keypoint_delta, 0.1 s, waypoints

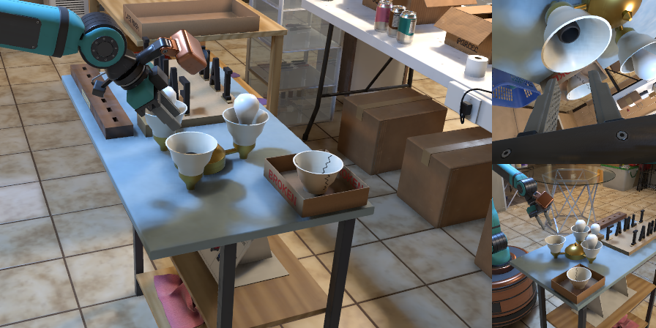R -116 545 1201, 57 78 27, -12 -25 96, 32. Camera 726, 3 47 88, 100 -5 0

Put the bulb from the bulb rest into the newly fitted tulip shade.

R490475596514488518447532497
